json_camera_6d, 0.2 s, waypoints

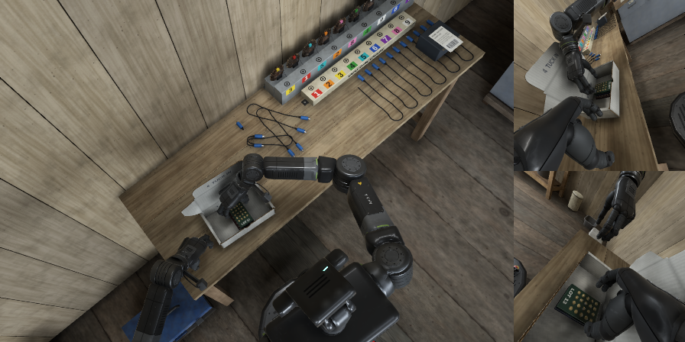R -74 132 1477, 8 39 92, -83 54 -15, 65, tips 15 7 124, 24 86 126, 6 86 125, -10 41 65, -22 40 58. L -181 284 1379, 9 38 92, -44 85 -31, 65, tips 14 -6 124, 24 -87 126, 6 -87 125, -10 -40 66, -21 -39 59. Base. Camera 1484, -9 -38 -92
{"right": {"position": [-0.074, 0.132, 1.477], "rotation": [0.554, 0.749, -0.364, -0.829, 0.539, -0.151], "gripper": 0.065, "thumb": [0.015, 0.007, 0.124], "index": [0.024, 0.086, 0.126], "middle": [0.006, 0.086, 0.125], "ring": [-0.010, 0.041, 0.065], "little": [-0.022, 0.040, 0.058]}, "left": {"position": [-0.181, 0.284, 1.379], "rotation": [0.896, 0.376, -0.238, -0.437, 0.845, -0.309], "gripper": 0.065, "thumb": [0.014, -0.006, 0.124], "index": [0.024, -0.087, 0.126], "middle": [0.006, -0.087, 0.125], "ring": [-0.010, -0.040, 0.066], "little": [-0.021, -0.039, 0.059]}, "base": [0.000, 0.000, 0.000]}

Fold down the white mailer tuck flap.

{"right": {"position": [-0.075, 0.124, 1.458], "rotation": [0.553, 0.748, -0.367, -0.829, 0.540, -0.148], "gripper": 0.065, "thumb": [0.015, 0.007, 0.124], "index": [0.024, 0.087, 0.126], "middle": [0.006, 0.086, 0.125], "ring": [-0.010, 0.041, 0.065], "little": [-0.022, 0.040, 0.058]}, "left": {"position": [-0.181, 0.284, 1.379], "rotation": [0.896, 0.376, -0.238, -0.436, 0.845, -0.309], "gripper": 0.066, "thumb": [0.014, -0.006, 0.124], "index": [0.024, -0.086, 0.125], "middle": [0.006, -0.086, 0.125], "ring": [-0.010, -0.040, 0.066], "little": [-0.021, -0.039, 0.059]}, "base": [0.000, 0.000, 0.000]}
